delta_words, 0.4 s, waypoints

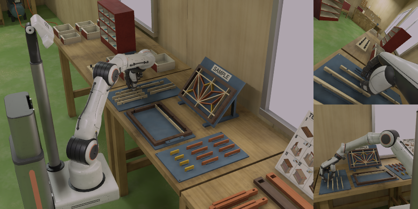R -172 1202 2223, -5 99 9, -46 -10 88, 12, tips 21 50 176, 34 83 178, 9 83 178, -14 57 94, -30 55 84. Base. Camera 1233, -1 51 86, 100 2 0

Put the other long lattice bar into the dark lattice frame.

R down 8 tipaway 0t500501500i500500500r500500500l500500500
